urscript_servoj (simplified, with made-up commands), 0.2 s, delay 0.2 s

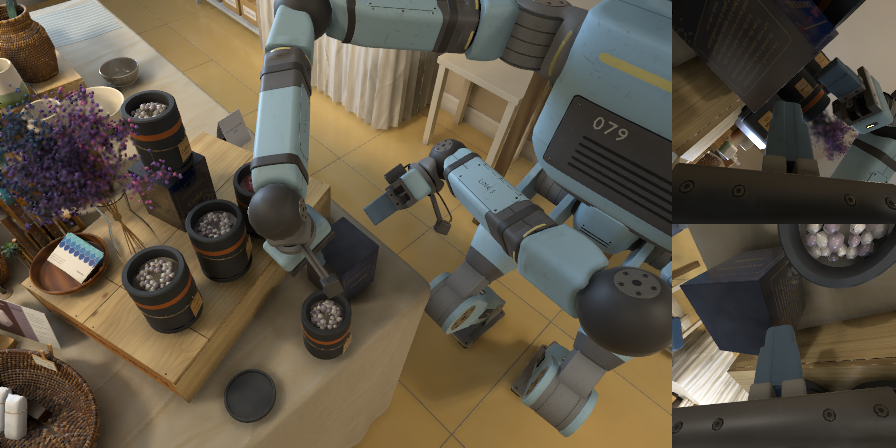R joints 97 44 -107 93 -72 91 -44, 582 -283 907, -34 -1 -94, 94 2 -34, 0. L joints 82 -24 -108 90 17 -97 52, 429 -289 897, 91 -19 -37, 41 46 78, 0. Torso joints 208. Camera 841 47 1515, -43 -46 -78, -75 67 2
right: servoj([1.6854, 0.7597, -1.8640, 1.6245, -1.2484, 1.5942, -0.7738])
right: rq_move(255)
left: servoj([1.4287, -0.4113, -1.8875, 1.5754, 0.2928, -1.6999, 0.8998])
left: rq_move(255)
set_torso([0.208])

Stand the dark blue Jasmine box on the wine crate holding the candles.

right: servoj([1.6600, 0.7583, -1.8728, 1.6210, -1.2656, 1.5706, -0.7792])
left: servoj([1.3920, -0.4112, -1.9091, 1.5539, 0.2635, -1.6877, 0.9027])
